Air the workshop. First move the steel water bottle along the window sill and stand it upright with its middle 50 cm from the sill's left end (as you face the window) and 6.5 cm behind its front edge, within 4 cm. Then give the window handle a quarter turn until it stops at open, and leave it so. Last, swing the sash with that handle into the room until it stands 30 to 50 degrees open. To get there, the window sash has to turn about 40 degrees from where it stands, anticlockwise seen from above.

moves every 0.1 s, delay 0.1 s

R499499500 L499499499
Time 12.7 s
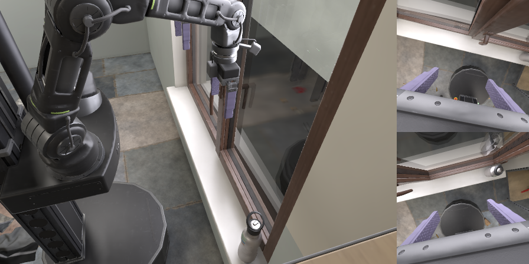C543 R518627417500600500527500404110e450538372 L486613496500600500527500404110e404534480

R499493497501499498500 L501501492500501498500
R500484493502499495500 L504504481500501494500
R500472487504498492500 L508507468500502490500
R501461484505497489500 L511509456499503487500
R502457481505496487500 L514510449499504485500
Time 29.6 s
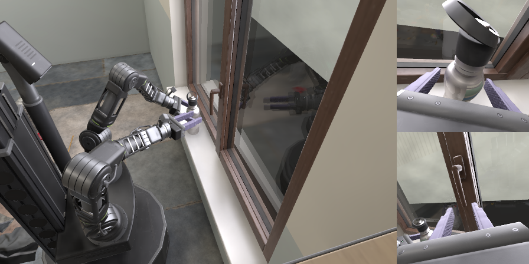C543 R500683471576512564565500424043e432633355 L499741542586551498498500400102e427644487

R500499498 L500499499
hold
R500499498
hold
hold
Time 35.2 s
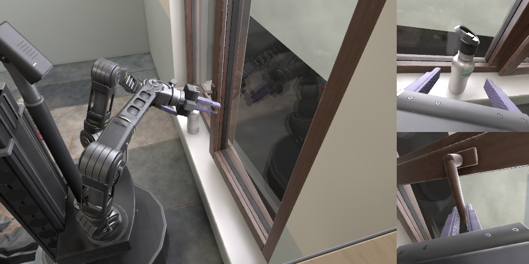C543 R518663458589542518539410517017e436633364 L476727542586551498498500400102e413636480

R455497475500489499500
R457497474500489499500
R459498472500490499500
R460498471500490499500e465522455
R461498469500490500500e471529453
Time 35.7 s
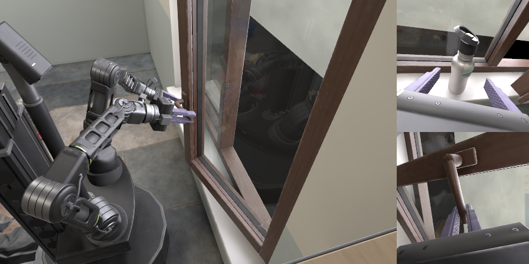C543 R497663446583541537535409523017e412637338 L476726542586551498498500400102e413636480

R462498468500489500500e477536453
R464498466500490499500e484542453
R466498466500490499500
R470498469500491500500
R475498473500492500500
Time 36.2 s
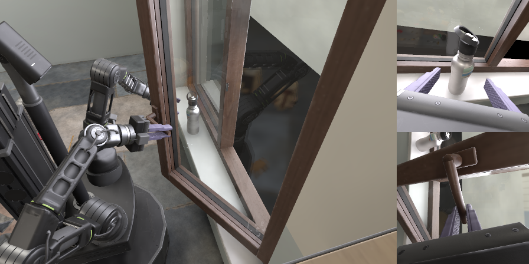C543 R474663426572541556528409531017e400659311 L476726542586551498498500400102e413636480

R481498479500493500500
R485498484500495500500
R489498490500497500500
R493501495500498500525
hold
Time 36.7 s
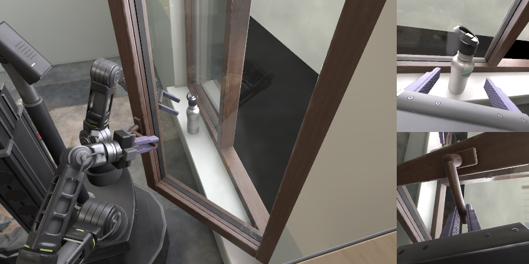C543 R465663413565541564524409534017e403677299 L476726542586551498498500400102e413636480

R497501502
R498501502500500500500
hold
R500501500
hold
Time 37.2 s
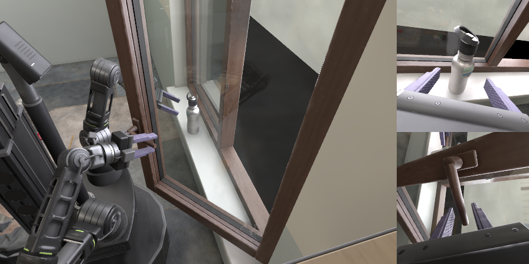C543 R463663413565540565523409534042e403679299 L476726542586551498498500400102e413636480

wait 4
R500500501
hold
hold
hold
R494495493
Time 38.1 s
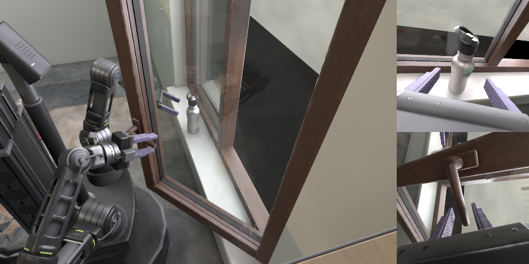C543 R463664414565541564523409534042e403679299 L476726542586551498498500400102e413636480

R487491486
R479486479
R476484475
R478486478
R483490484e494507499
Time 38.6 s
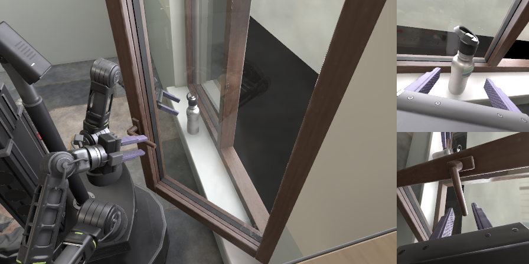C543 R455658405565540565523409534042e402685297 L476726542586551498498500400102e413636480

R491494492e494502501
Re497499501
R500499500
hold
hold
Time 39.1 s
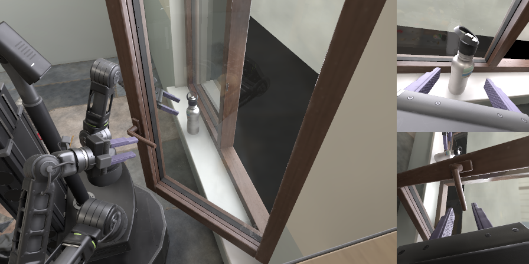C543 R451656401565541564523409534042e401686297 L476726542586551498498500400102e413636480

hold
hold
hold
hold
hold
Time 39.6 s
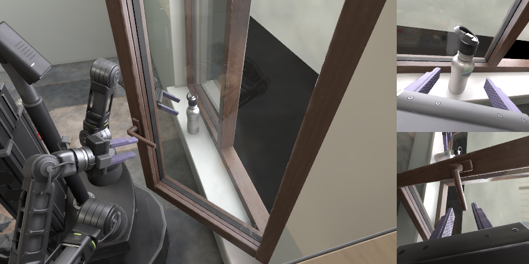C543 R451656401565541564523409534042e401686297 L476726542586551498498500400102e413636480

hold
hold
hold
hold
hold
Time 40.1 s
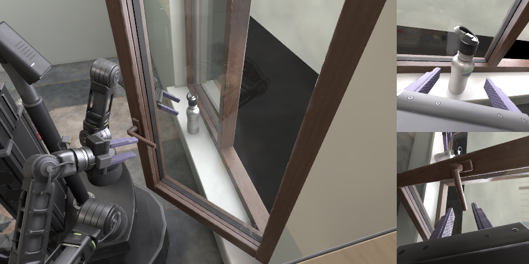C543 R451656401565541564523409534042e401686297 L476726542586551498498500400102e413636480

hold
hold
hold
hold
hold
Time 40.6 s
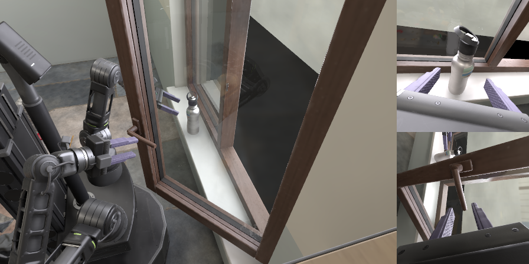C543 R451656401565541564523409534042e401686297 L476726542586551498498500400102e413636480

done
